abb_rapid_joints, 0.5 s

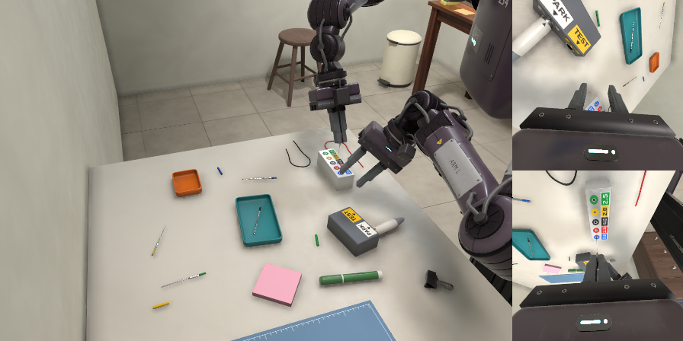R joints 76 37 -83 108 -70 10 45, 388 -5 130, -21 46 -87, -91 -41 0, 3. L joints 37 46 -91 136 16 -91 154, 358 76 84, 59 3 -81, 79 -19 58, 40. Torso joints 738. Base. Camera 497 854 673, 8 -79 -60, -99 -10 -1
T_ROB_R: MoveAbsJ [75.5,37.4,-83.3,107.8,-70.1,9.6,45.0], vmax, fine, tool0;
T_ROB_R: g_MoveTo 2.7;
T_ROB_L: MoveAbsJ [37.4,46.0,-90.8,135.7,15.6,-91.3,154.0], vmax, fine, tool0;
T_ROB_L: g_MoveTo 39.9;
Set_torso [737.6];
Set_base [0.0,0.0,0.0];

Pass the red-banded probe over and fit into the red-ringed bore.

T_ROB_R: MoveAbsJ [74.8,37.3,-83.8,107.3,-69.5,9.1,44.3], vmax, fine, tool0;
T_ROB_R: g_MoveTo 0.3;
Set_base [-0.1,-0.1,0.0];
